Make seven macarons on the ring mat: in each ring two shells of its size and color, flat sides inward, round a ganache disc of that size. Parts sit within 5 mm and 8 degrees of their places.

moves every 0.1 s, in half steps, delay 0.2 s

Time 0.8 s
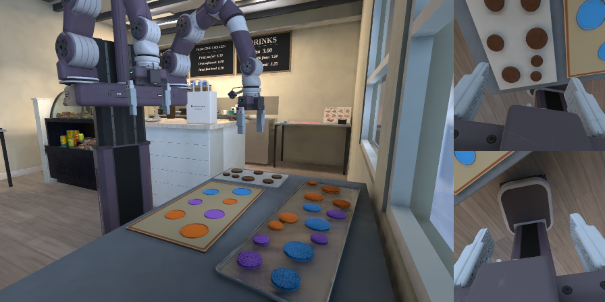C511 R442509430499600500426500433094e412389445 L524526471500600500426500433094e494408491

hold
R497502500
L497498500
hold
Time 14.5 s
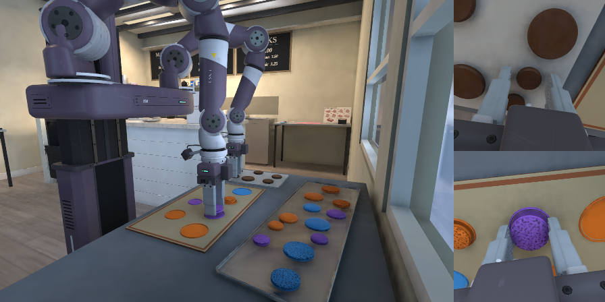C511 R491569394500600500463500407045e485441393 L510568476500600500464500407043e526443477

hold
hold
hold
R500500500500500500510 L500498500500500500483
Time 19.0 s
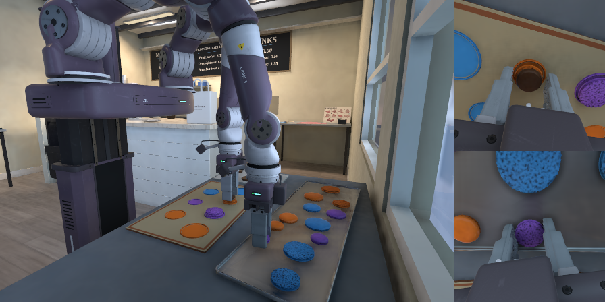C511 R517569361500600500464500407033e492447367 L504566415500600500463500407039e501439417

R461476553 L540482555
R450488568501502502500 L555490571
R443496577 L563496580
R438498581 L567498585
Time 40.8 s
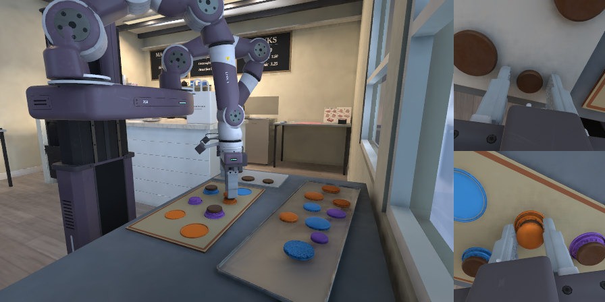C511 R502567415500600500515500401033e485441409 L501570484500600500463500407045e529450491

hold
R497490500 L497486497
R499476498 L497462497
R504468489499502498500 L499448487
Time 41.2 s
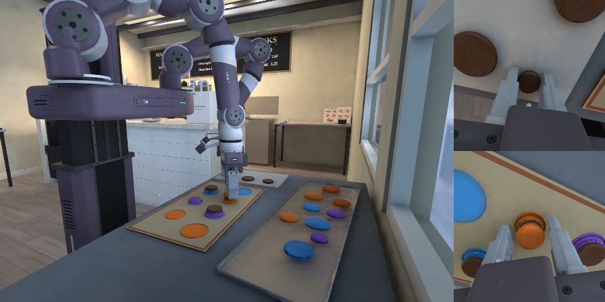C511 R503567415500600500515500401044e486441409 L501570484500600500463500407027e529449490

R510472472499506498500 L502454466
R520480450500510500527 L504468438
R533490428501516502500 L504482414
R542494415500520500500 L498492398
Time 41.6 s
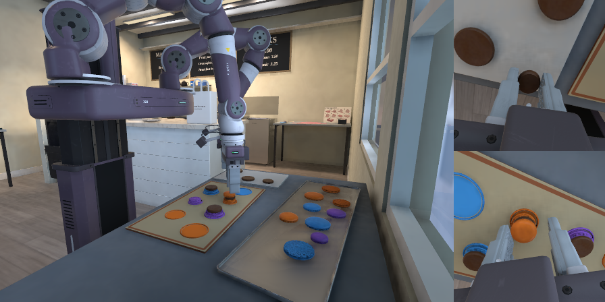C511 R504561412500600499512499401044e485437407 L502561479500600500463500407027e528441485

R544498408500522500500 L493498392
R544498405499522498500 L483498393
R543498404499522498500 L474498395
R543498404499522498500 L467500396
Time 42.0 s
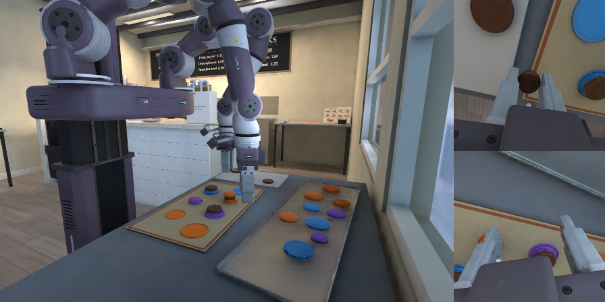C511 R513560394500600500498500400071e489437394 L502559458500600501463501407027e526438453

R544498405499522498500 L460500400
R546500404499522498500 L451500405
R547506405499524498500 L443500409
R543512409497522500500 L437502414
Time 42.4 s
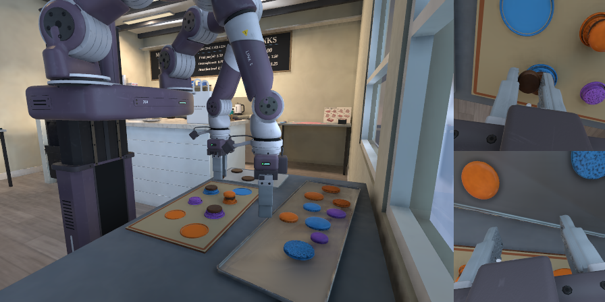C511 R523560375500600500482500402071e491439379 L494559436501600501463501407027e511436425

R539516417497520500500 L437502422
R533516434499516498500 L444500440
R523514453499512498500 L460500461
R514508474 L476500479
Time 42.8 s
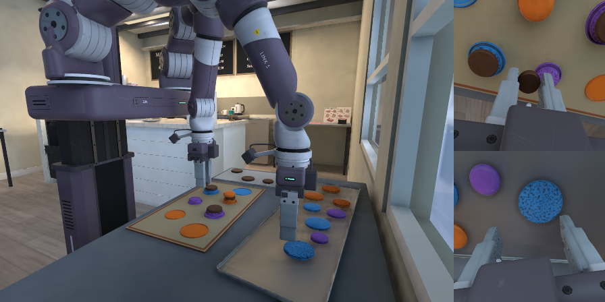C511 R531563357500600500467500405071e493447367 L482560419501600500463501407027e489435408

R506504492 L491500492500500500500
L497500500
hold
L498498501498500501500
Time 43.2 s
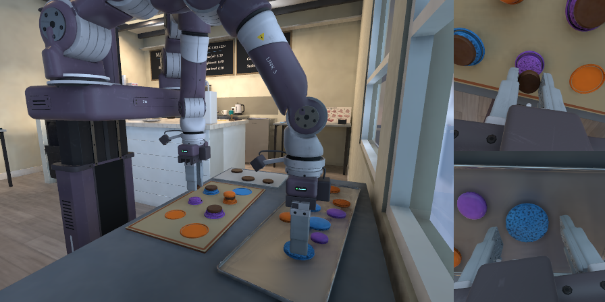C511 R534565351500600500464500407071e494451363 L477560414501600501463501407027e480434404

hold
hold
hold
R500514503 L498522501
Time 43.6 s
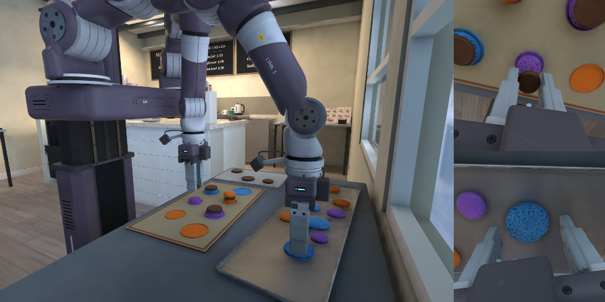C511 R534565352500600500464500407071e494451363 L477560414500600500463500407027e481434404

R500530506 L498542501
R500532506 L500540503
R501520504 L500524503
L498512501
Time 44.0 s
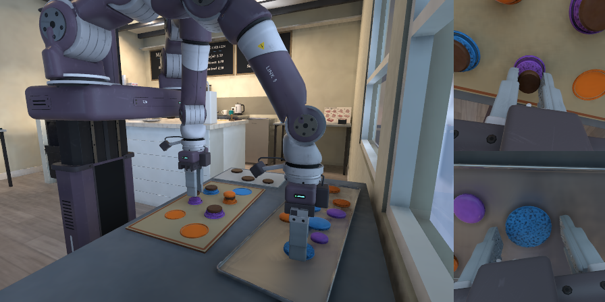C511 R534569352500600500464500407071e494454363 L477565414500600500463500407027e481439403

R498500501
hold
R498498501500500500483 L498498501500500500513
hold
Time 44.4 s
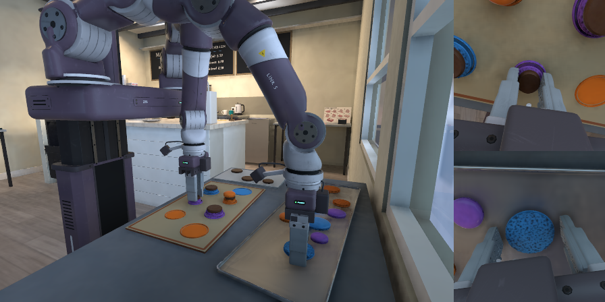C511 R534571352500600500464500407071e495457364 L477568414500600500463500407027e482442402

hold
hold
R498494501 L500496503
R498472501 L500480503
R498450507 L502464506
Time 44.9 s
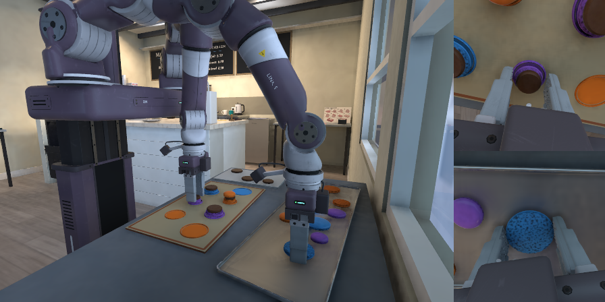C511 R534571352500600500464500407056e495457364 L477568414500600500463500407040e482442402

R494446524 L512460519
R486458544 L523470538500500500524
R481474570 L540482561
R477488589 L552492580
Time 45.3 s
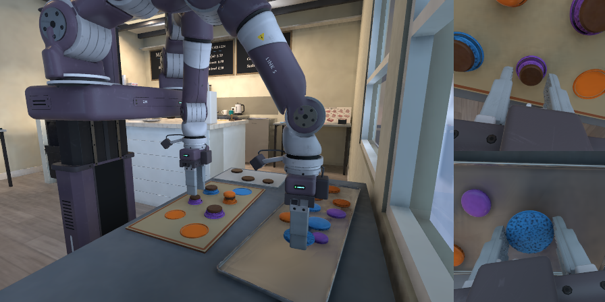C511 R534564354501600500464500407056e494449365 L479562416500600500463500407040e483437404

R475496602501502502500 L557496591
R470498609 L558498599
R469498610 L553498600
R470498611 L549498601
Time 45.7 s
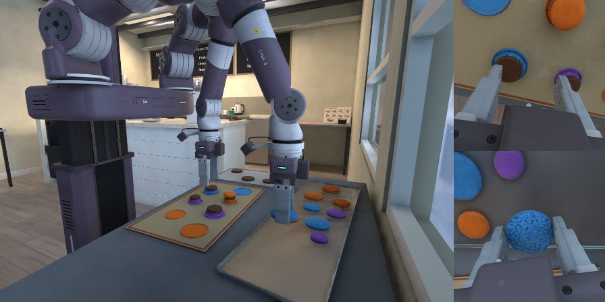C511 R530560371501600499463500407056e493443375 L489560431500600500463500407064e501436416

R470500611 L546498604
R469500610 L543500606
R469498610 L540500606500500497500
R469498610 L537500606
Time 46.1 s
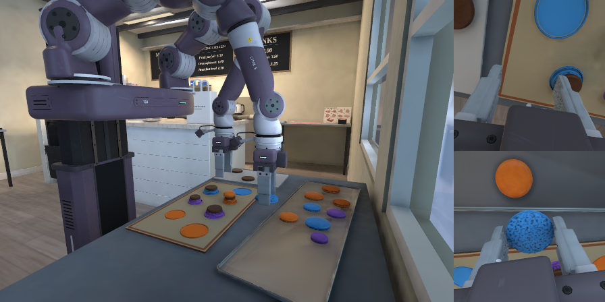C511 R524560393500600499463499407056e492440391 L500559452500600499463499407064e521437443

R469500610 L533502607
R469500607503500500500 L529508608
R472500599 L522512601
R475500586 L518512590
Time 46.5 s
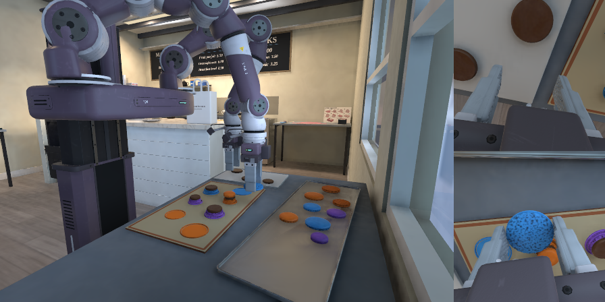C511 R518560416500600499463499407056e488440407 L508560475500600499463499407064e527436477

R480500565 L513512569
R487498543 L507508544
R493498519 L504504520
Le511506506
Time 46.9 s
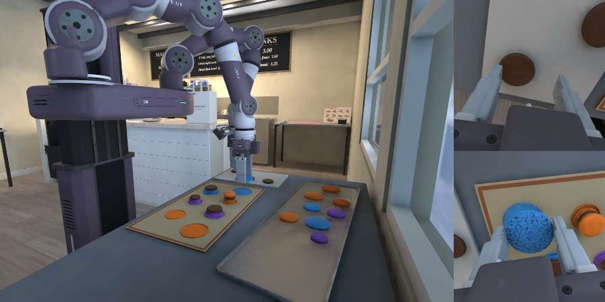C511 R513560434500600499463499407056e484441418 L512562494500600499463499407064e523437498

hold
hold
hold
hold
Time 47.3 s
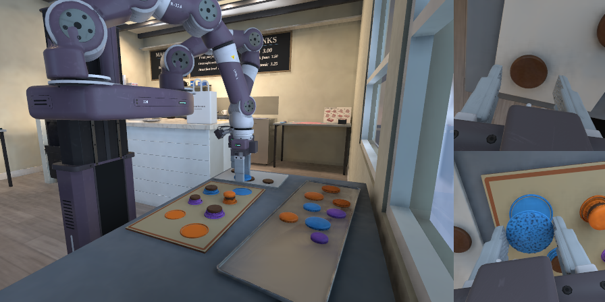C511 R513560436500600500463500407056e483442420 L513563496500600500463500407064e523437501

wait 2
R497498497 L497496497
hold
L496498498
hold
